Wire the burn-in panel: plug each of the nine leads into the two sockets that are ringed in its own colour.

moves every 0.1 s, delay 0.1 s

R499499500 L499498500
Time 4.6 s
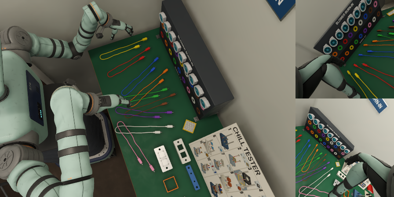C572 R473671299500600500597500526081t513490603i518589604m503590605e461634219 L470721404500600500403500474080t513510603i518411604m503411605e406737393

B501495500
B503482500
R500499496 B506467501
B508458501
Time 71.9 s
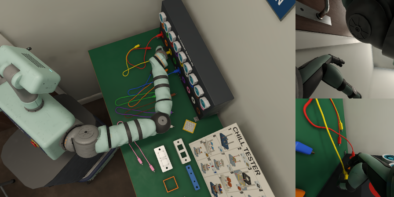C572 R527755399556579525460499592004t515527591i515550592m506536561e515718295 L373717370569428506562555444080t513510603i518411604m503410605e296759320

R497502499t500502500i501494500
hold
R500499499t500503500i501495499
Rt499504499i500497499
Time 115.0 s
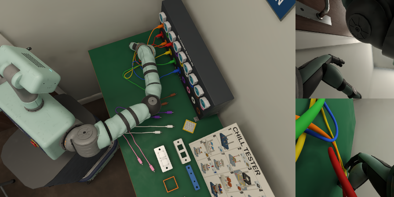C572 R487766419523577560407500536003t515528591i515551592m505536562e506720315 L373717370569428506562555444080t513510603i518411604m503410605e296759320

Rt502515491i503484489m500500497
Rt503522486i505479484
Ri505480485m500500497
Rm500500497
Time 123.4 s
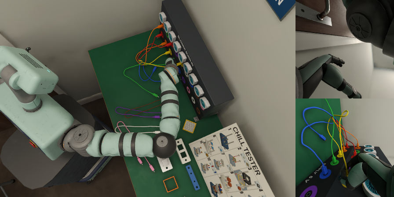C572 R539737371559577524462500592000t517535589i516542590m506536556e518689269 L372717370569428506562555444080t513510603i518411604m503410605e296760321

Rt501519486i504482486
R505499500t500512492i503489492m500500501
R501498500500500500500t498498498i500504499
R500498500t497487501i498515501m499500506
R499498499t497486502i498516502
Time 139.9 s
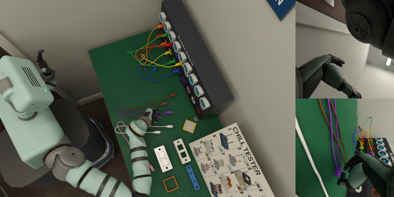C572 R515762312564577501498500600001t515529588i516549589m505537561e494712217 L385717366568428487545555430080t513510603i518411604m503410605e298760339

Rt500497501
hold
hold
R500499500500499499500
R500500500501497499500
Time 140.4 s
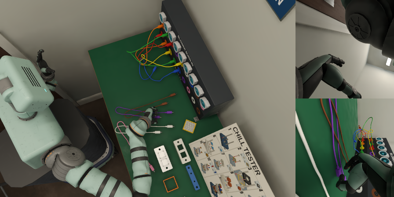C572 R515763312564577501498500600010t515523590i514555592m505537562e494713217 L385717366568428487545555430080t513510603i518411604m503410605e298760339

R501502501501495500500
R502503501500494500500
R501505501500496500500
R500506501
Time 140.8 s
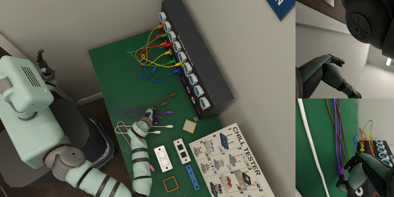C572 R516764313564577506492500600010t515523590i514555592m505537562e493712216 L385717366568428487545555430080t513510603i518411604m503410605e298760339

R499504500
hold
hold
Rt500502500i500497500
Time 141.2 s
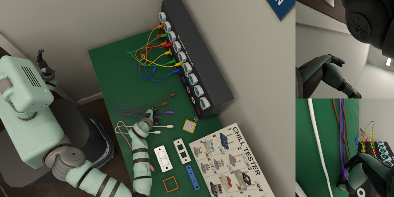C572 R516766313564577506490500600010t515523590i514555592m505537562e493714216 L385717366568428487545555430080t513510603i518411604m503410605e298760339

Rt500505500i501495500
Ri501495500
Ri501495500
Ri500495500
Rt500505497i501492496m500500499
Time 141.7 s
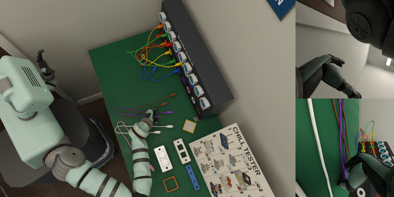C572 R516766313564577506490500600004t515527590i515551592m505537562e493714216 L385717366568428487545555430080t513510603i518411604m503410605e298760339

Rt502514492i503485490m500500497
R500499500t503521486i505481484
Ri504482486m500500497
R499498500t503523486i505479485m500500497
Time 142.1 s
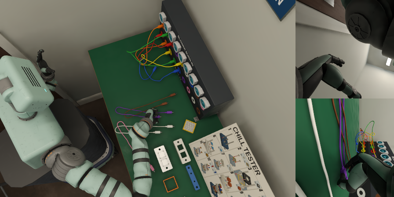C572 R516766313564577506491500600003t515527590i515549592m505537560e493714216 L385717366568428487545555430080t513510603i518411604m503410605e298760339

hold
Rt503522485i505479484m500500497
hold
hold
R499493500m500500498
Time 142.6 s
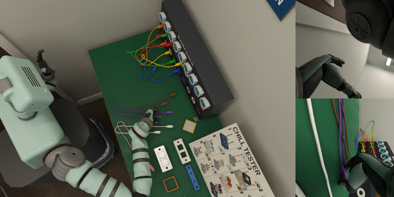C572 R516766313564577506491500600003t514528591i515549592m505537556e493714216 L385717366568428487545555430080t513510603i518411604m503410605e298760339

R499487501
R498478506500499500500
R497471513500498500500m500501498
R495470526500497500500
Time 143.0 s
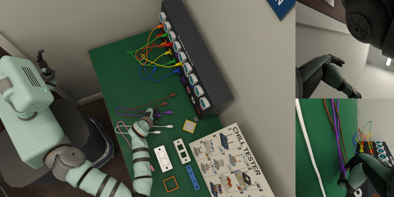C572 R516761314564577507490499599002t515528591i515549592m505537554e494711217 L385717366568428487545555430080t513510603i518411604m503410605e298760339

R495471537500496500500
R495473543500495499500
R495475545500494499500
R497477546500494500500
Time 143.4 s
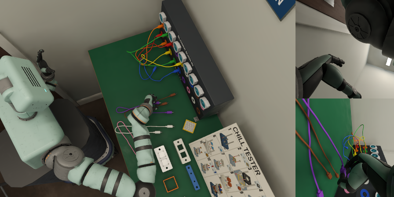C572 R514748332563576511483500599003t515528591i515549592m505538553e501711235 L385717366568428487545555430080t513510603i518411604m503410605e298760339

R498479546500494500500
R500481546501493500500
R502482546501493499500
R506483547501494499500
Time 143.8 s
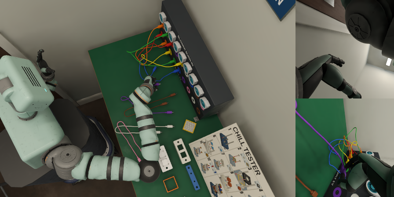C572 R514740351562577516474500597003t515528591i515549592m505538553e503710249 L385717366568428487545555430080t513510603i518411604m503410605e298760339

R509485547501494500500
R514489545501495500500
R520491542501496499500
R524495533501497499500
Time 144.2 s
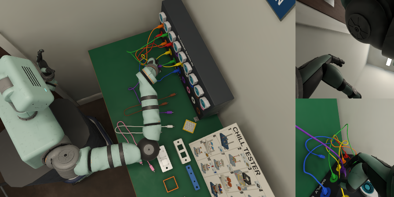C572 R518734372560577522466500594003t515528591i515549592m505538553e502709269 L385717366568428487545555430080t513510603i518411604m503410605e298760338

R525499523501498499500
R520501513
R514501505
R507500501501500500500
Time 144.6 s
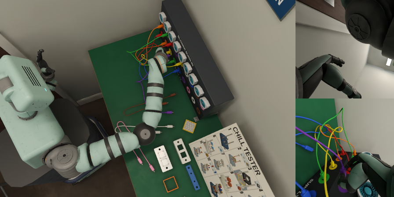C572 R528734384559577524462500593003t515528591i515549592m505538553e498709282 L385717366568428487545555430080t513510603i518411604m503410605e298760338

hold
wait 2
R500499499
hold
R503498500
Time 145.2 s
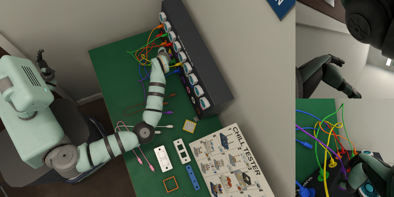C572 R530734385559577525462500593003t515528591i515549592m505538553e498709283 L385717366568428487545555430080t513510603i518411604m503410605e298760338

R506498501500501500500
R507498502500502501500
R506498502
R506498502
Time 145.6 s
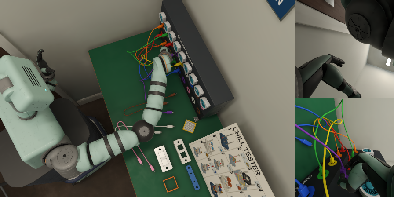C572 R532734385559577524464499593003t515528591i515549592m505538553e497709285 L385717366568428487545555430080t513510603i518411604m503410605e298760338

R506498502
R506498501
R507499500
R509500500
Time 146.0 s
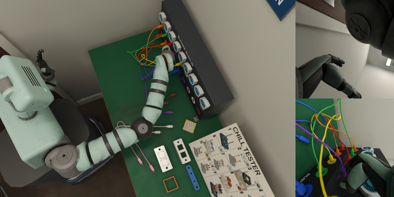C572 R535734387559577524464499593003t515528591i515549592m505538553e496709287 L385717366568428487545555430080t513510603i518411604m503410605e298760338

R510500499
R511500499
R510501499499501500500
R509500498
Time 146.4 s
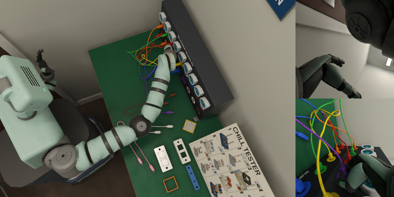C572 R537734388559577524463499593003t518528590i515549592m505538553e495709290 L384717366568428487545555430080t513510603i518411604m503410605e298760339

hold
hold
R508501498
R507501498t499517490i503483488
R504500499500500500500t499506497i501493497
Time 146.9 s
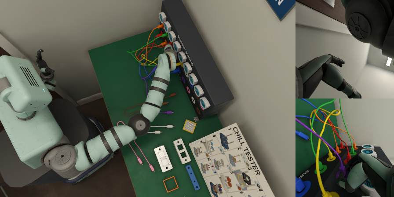C572 R537734388559577523464500593003t519528590i515549592m505538553e494708291 L384717366568428487545555430080t513510603i518411604m503410605e298760339

R501499499t500499500i499500500
R500499499500500500500i499501500
R499498498t500498500i500502500e500496499
R495494497t500497500i500503500
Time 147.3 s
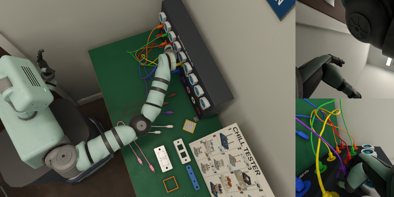C572 R538734388559577523463500593004t519527590i515549592m505538553e494708290 L385717366568428487545555430080t513510603i518411604m503410605e298760339

R489491494t499494501i499507500m500500501
R482488487500501500500t497493501i499509500m500499505
R480487478500502500500t496496500i499506499m500498506
R485495464500503500500m500499506
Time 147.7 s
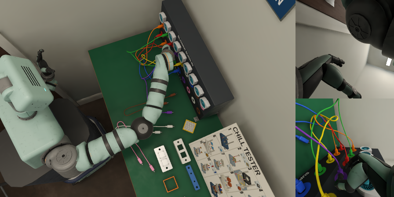C572 R533731385559577523464500593012t518522591i514555592m505537554e497706285 L385717366568428487545555430080t513510603i518411604m503410605e298759338

R491504452500505500500m500500505
R496511448500506500500m500501504
R499514448500507501500
R501515449499508501500
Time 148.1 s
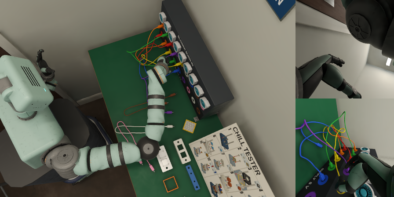C572 R529733364562576518472500596015t515520590i514558591m505536561e503707259 L385717366568428487545555430080t513510603i518411604m503410605e298759339

R502516450499508500500
R502518450500508500500
R503519451500507500500
R504521452499507500500t499500500
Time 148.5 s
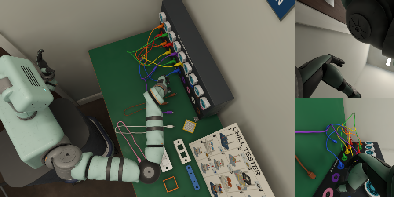C572 R530740344564576512482500598015t515520590i514558591m505537562e503709244 L385717366568428487545555430080t513510603i518411604m503410605e298759339

R504523454499507500500
R503522461500505500500
R502521469500504500500
R501517480
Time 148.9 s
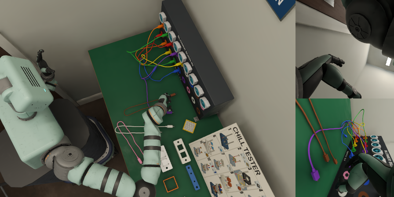C572 R532750324565576506492500600015t514520590i514558591m505537562e498709226 L385717366568428487545555430080t513510603i518411604m503410605e298760339

R500511490
R500505497
hold
hold
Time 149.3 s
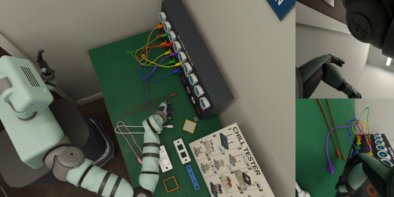C572 R532756318565576504494500600015t514520590i514558591m505537562e496711222 L385717366568428487545555430080t513510603i518411604m503410605e298760339

hold
R498502500500501500500
R498508500
R498515501500502501500
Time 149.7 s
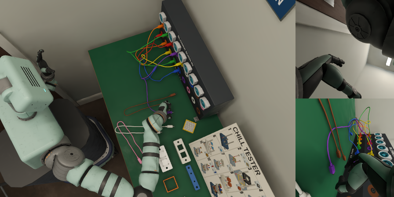C572 R532758318565576504494500600015t514520590i514558591m505537562e496711222 L385717366568428487545555430080t513510603i518411604m503410605e298760339

R498519501500503501500
R498516500e501509504
R498510500
R499504500
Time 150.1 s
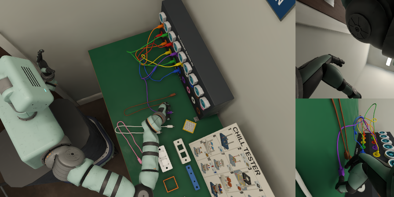C572 R532765319564577502497500600015t514520590i514558591m505537562e496716223 L385717366568428487545555430080t513510603i518411604m503410605e298760339

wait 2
Rt500502500i500498500
Rt501505500i501496500
Ri501496500
Ri500496500
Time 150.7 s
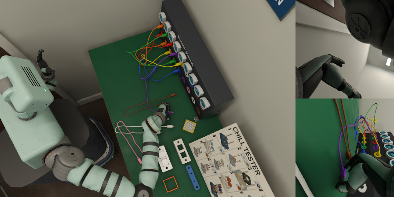C572 R532766319564577502497500600013t514522590i514557591m505537562e496716224 L385717366568428487545555430080t513510603i518411604m503410605e298760339

Rt500502500i500496500
Ri500496500
Rt500502500i501495500
Rt500502500i501495500
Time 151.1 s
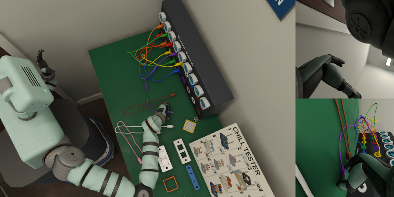C572 R532766319564577502497500600007t515525590i515552591m505537562e496716224 L385717366568428487545555430080t513510603i518411604m503410605e298760339

Rt500503500i501495500
Rt500502499i500497499
Rt501511494i502490493m500500498
Rt502519488i503483487m500500497
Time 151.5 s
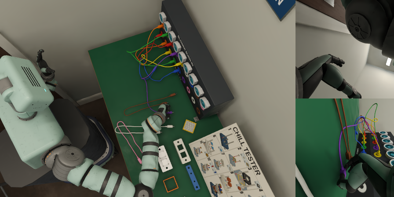C572 R532766319564577502497500600004t515527591i515549592m505537562e496716224 L385717366568428487545555430080t513510603i518411604m503410605e298760339

Rt503521487i504481485
Rt503522487i504479485m500500497
Rt503522486m500500497
hold
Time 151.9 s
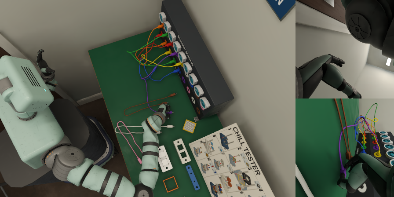C572 R532766319564577502497500600003t515527591i516549592m505537558e496716224 L385717366568428487545555430080t513510603i518411604m503410605e298760339

Ri505479484m500500497
hold
hold
R499493500i505479483m500500498
R499487502
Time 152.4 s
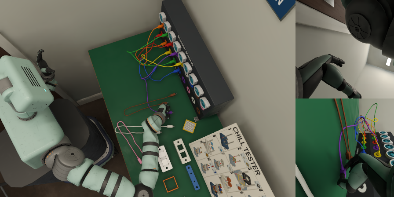C572 R532766319564577502497500600003t515528591i515548592m505537555e496716224 L385717366568428487545555430080t513510603i518411604m503410605e298760339

R500480510500497500500
R501476521500494500500
R503480535500490500500
R506485545500486500500
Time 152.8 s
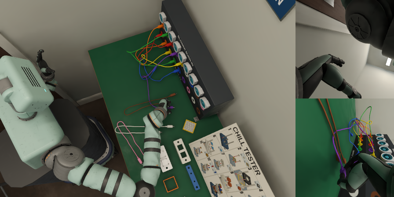C572 R533757328563577507488500599003t515528591i515548592m505537554e499713230 L385717366568428487545555430080t513510603i518411604m503410605e298760339

R508489549500484500500
R508491548501484499500m500501499
R510493543501487499500
R511496536500491500500
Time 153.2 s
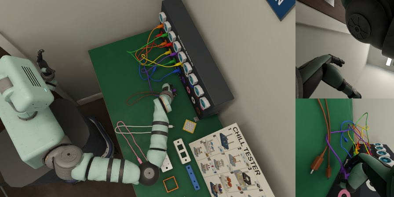C572 R536754347561577520468500595003t515528591i515548592m505537553e502713244 L385717366568428487545555430080t513510603i518411604m503410605e298760339

R510498523
R509500510501499499500
R505500503
hold
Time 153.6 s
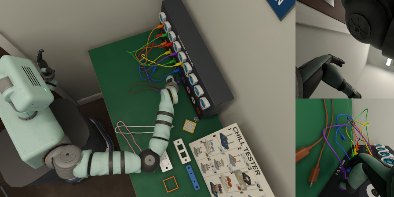C572 R541754357559577524462500593003t515528591i515548592m505538553e503714256 L385717366568428487545555430080t513510603i518411604m503410605e298760338

hold
hold
R502498501499501501500
R505498502499501503500
R505498503499501503500
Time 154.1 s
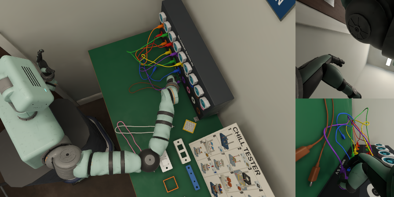C572 R542754357559577523463500593003t515528591i515548592m505538553e503714257 L385717366568428487545555430080t513510603i518411604m503410605e298760339

R505498503499501503500
R506498502499501502500
R506498502
R505498502
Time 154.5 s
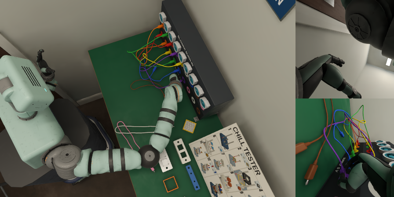C572 R545754358556580521464500593003t515528591i515548592m505538553e503715261 L385717366568428487545555430080t513510603i518411604m503410605e298760338

R507498501
R509500500
R510501500
R511501500
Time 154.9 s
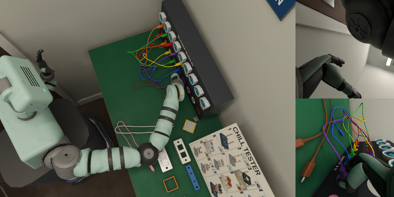C572 R546754359556580522464500593003t517528591i515549592m505538553e502715263 L384717366568428487545555430080t513510603i518411604m503410605e298760339

R510500499
hold
R506500498
hold
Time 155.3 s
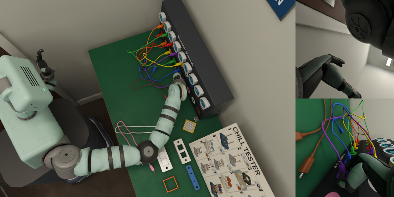C572 R548754360556580522464500593003t518528590i516549592m505538553e502715265 L384717366568428487545555430080t513510603i518411604m503410605e298760339

hold
R503499499t499517490i503483488
R501498499t499506498i501493497
R500498499t500499500i500501500
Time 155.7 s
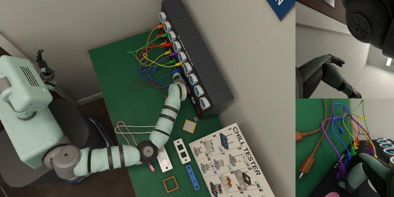C572 R548754360556580521464500593003t518528590i516549592m505538553e502715265 L385717366568428487545555430080t513510603i518411604m503410605e298760339

hold
Rt500498500i500502500
R497499498t500497500i500502500
R490499495t499494500i499507499m500500501
